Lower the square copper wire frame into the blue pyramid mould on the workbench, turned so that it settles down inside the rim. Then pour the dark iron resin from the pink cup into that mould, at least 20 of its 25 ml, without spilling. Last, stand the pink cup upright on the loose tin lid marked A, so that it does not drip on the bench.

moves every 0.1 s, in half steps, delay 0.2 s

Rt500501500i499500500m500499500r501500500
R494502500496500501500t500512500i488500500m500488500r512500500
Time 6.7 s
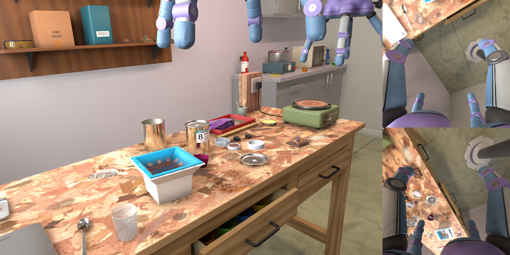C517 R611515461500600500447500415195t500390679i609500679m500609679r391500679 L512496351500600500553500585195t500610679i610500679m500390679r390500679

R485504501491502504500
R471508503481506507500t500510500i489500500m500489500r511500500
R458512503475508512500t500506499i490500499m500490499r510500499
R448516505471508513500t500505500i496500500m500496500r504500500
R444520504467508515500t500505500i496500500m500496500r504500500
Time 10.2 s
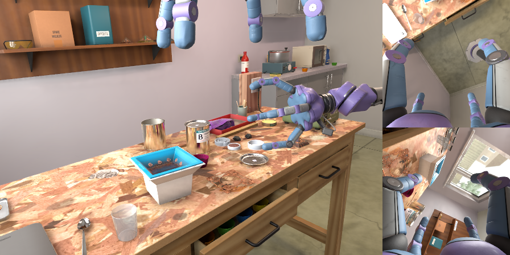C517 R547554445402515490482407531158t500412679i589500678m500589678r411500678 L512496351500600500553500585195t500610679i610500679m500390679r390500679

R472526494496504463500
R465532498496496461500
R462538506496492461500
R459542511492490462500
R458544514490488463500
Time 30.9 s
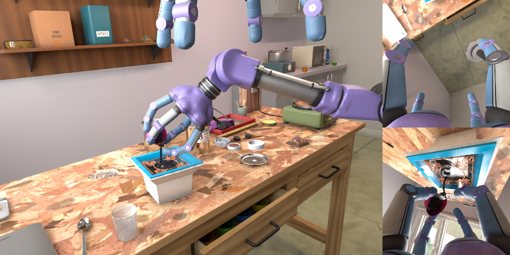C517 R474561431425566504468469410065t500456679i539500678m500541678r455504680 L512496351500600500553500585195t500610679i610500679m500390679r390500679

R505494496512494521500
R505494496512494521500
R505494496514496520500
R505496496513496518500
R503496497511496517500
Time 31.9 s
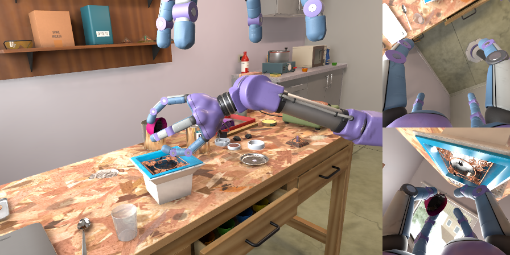C517 R475557430408538508484482403065t500456679i539500678m500541678r455504680 L512496351500600500553500585195t500610679i610500679m500390679r390500679

hold
hold
hold
hold
hold
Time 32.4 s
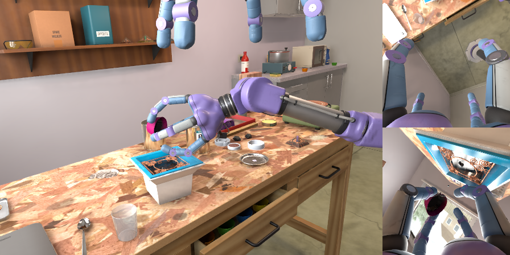C517 R475557430407537508485483403065t500456679i539500678m500541678r455504680 L512496351500600500553500585195t500610679i610500679m500390679r390500679

hold
hold
hold
hold
R500502500499500496500
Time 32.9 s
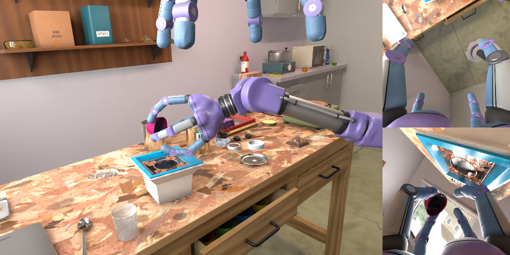C517 R475557430407537508485483403065t500456679i539500678m500541678r455504680 L512496351500600500553500585195t500610679i610500679m500390679r390500679

R498502501495502491500
R497502503491504487500
R495504504486506480500
R493506505482506475500
R493506505480508469500
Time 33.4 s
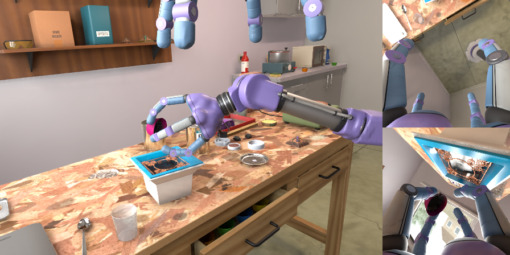C517 R475558430412546508480478404065t500456679i539500678m500541678r455504680 L512496351500600500553500585195t500610679i610500679m500390679r390500679

R494506507480510469500
R494504507478512470500
R492506507478514470500
R492504507477516474500
R494502507476520477500
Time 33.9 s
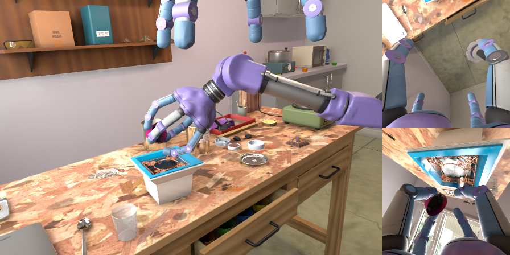C517 R474561432426567504466467412065t500456679i539500678m500541678r455504680 L512496351500600500553500585195t500610679i610500679m500390679r390500679

R496500506478522481500
R496496506476524483500
R497498508475526486500
R495496508477528490500
R497498508477528492500
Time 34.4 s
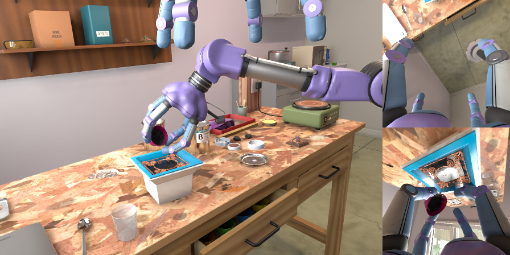C517 R473561433439580501443458429065t500456679i539500678m500541678r455504680 L512496351500600500553500585195t500610679i610500679m500390679r390500679

R498496507478530493500
R501496508479532495500
R503496507480532499500
R508498510481532501500
R518500512482532503500
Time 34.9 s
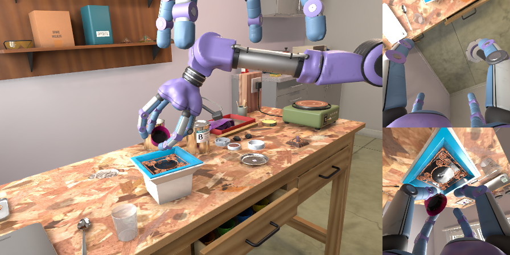C517 R473561435444583500425450458065t500456679i539500678m500541678r455504680 L512496351500600500553500585195t500610679i610500679m500390679r390500679

R529504514482532503500
R539506519482532505500
R547506521483534506500
R549508522484534508500
R548508520486534508500
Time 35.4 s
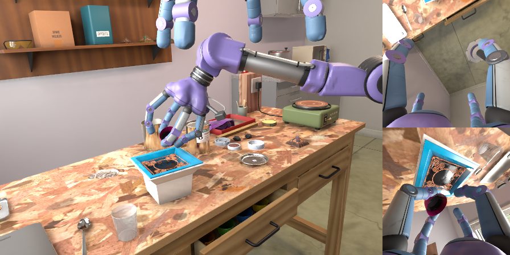C517 R480561440442581504419443491065t500456679i539500678m500541678r455504680 L512496351500600500553500585195t500610679i610500679m500390679r390500679

R548508520485534506500
R548508520483534506500
R551508521483534506500
R552510523485534506500
R556514530485534506500
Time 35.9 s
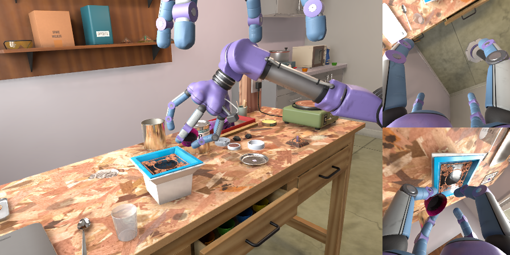C517 R493563445439578511426438525065t500456679i539500678m500541678r455504680 L512496351500600500553500585195t500610679i610500679m500390679r390500679

R561520536485534506500
R567528545485534506500
R571532552485534506500
R575534557483532506500
R578536558483532506500
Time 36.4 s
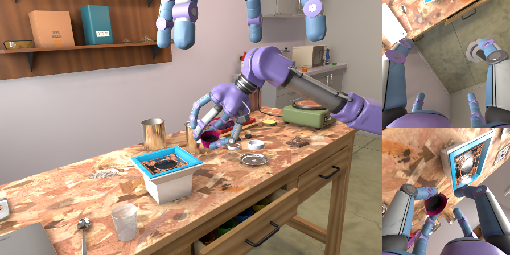C517 R509568455439577520442440555065t500456679i539500678m500541678r455504680 L512496351500600500553500585195t500610679i610500679m500390679r390500679

R578536558485534506500
R578536558485534506500
R578536558485534506500
R575536557485532506500
R569532551487530505500
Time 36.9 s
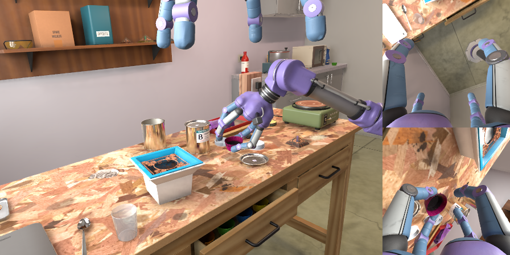C517 R530577470441576528467446578065t500456679i539500678m500541678r455504680 L512496351500600500553500585195t500610679i610500679m500390679r390500679

R560528544489526504500
R543518533491518504500
R525512520494510502500
R511506511
hold
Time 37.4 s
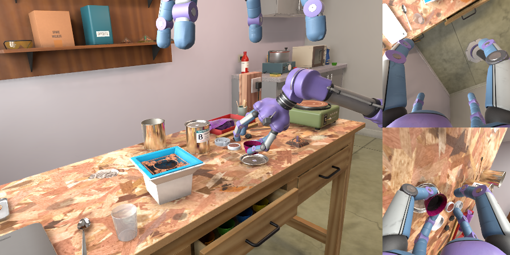C517 R546584481444576533488454588065t500456679i539500678m500541678r455504680 L512496352500600500553500585195t500610679i610500679m500390679r390500679

R500500500
hold
hold
hold
hold
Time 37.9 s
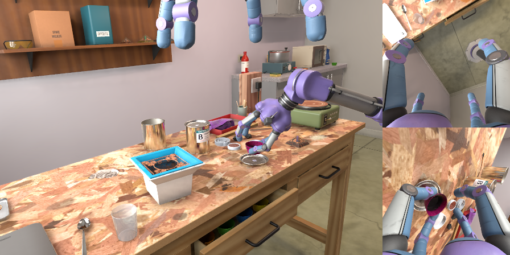C517 R547584482445576533489454588065t500456679i539500678m500541678r455504680 L512496351500600500553500585195t500610679i610500679m500390679r390500679

R500506500
R500514500
R500524500
R500528500
R500526500
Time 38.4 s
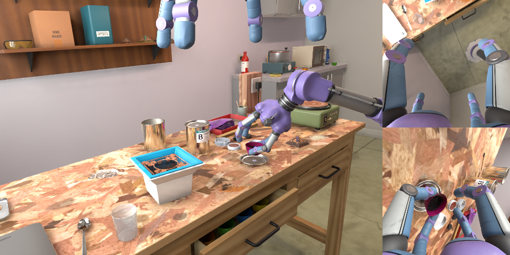C517 R547586482445577533489454588065t500456679i539500678m500541678r455504680 L512496351500600500553500585195t500610679i610500679m500390679r390500679

R500520500
R500514500500502500500
R500508500
R500504500
hold
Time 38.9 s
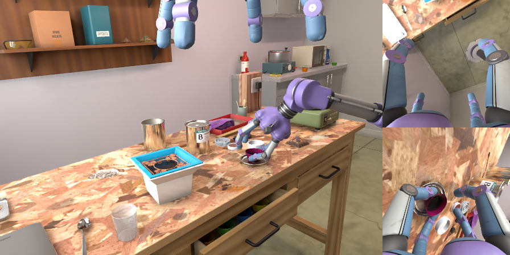C517 R547592482445577533490454588065t500456679i539500678m500541678r455504680 L512496351500600500553500585195t500610679i610500679m500390679r390500679

hold
hold
R498500501t500502499r504496499
R498498501t500501500r502498500
R496496501t500499500i501500500m500501500r499500500
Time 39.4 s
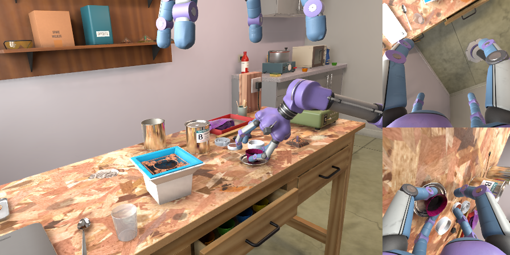C517 R547592482445577533490454588064t500457679i539500678m500541678r455504680 L512496351500600500553500585195t500610679i610500679m500390679r390500679

R494496502t500499500r499500500
R496496501t500497500i504500500m500504500r497500500
R498496501t500500499i501500500m500501500r500499500
R498494501t500495499i507500500m500506500r495499499
R498492501t500495499i507500500m500507500r495498499
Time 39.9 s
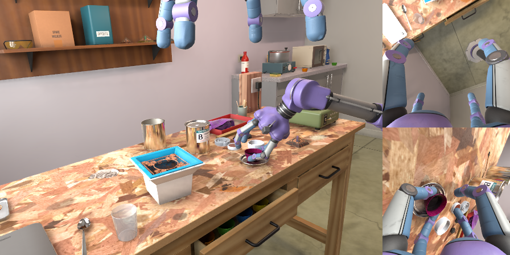C517 R546591483445577533490454588069t500454680i541500678m500543678r452505680 L512496351500600500553500585195t500610679i610500679m500390679r390500679

R502490499t500483500i519500501m500518501r484496499
R504486499t500487501r488497500
R504484499t500491500
R502482499t500498500m500505500r498499500
R506474498i502500500
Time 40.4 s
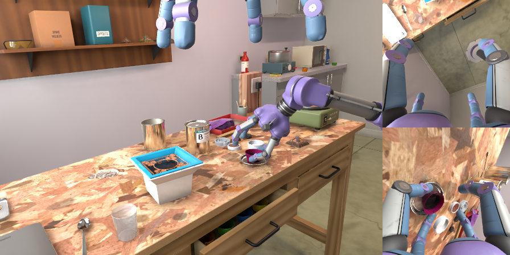C517 R546589482445577533490454588101t500438679i558500679m500559679r439501679 L512496351500600500553500585195t500610679i610500679m500390679r390500679

R510462494t500495500i507500500m500506500r495499500
R519452488m500506500
R527448485
R530446482
R531448481
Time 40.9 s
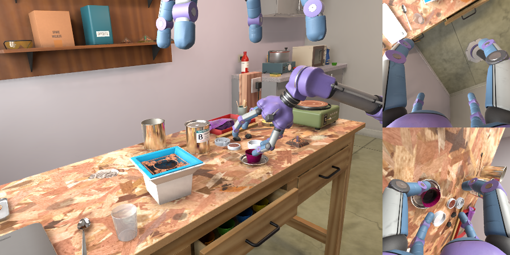C517 R549579481445576533490454588112t500434679i566500679m500566679r434500679 L512496351500600500553500585195t500610679i610500679m500390679r390500679

R527462485
R518476491
R507488495
hold
R500500500
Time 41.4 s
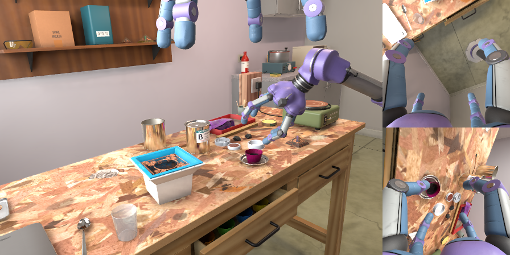C517 R556569477445576533490454588114t500433679i567500679m500567679r433500679 L512496351500600500553500585195t500610679i610500679m500390679r390500679

hold
hold
hold
hold
hold
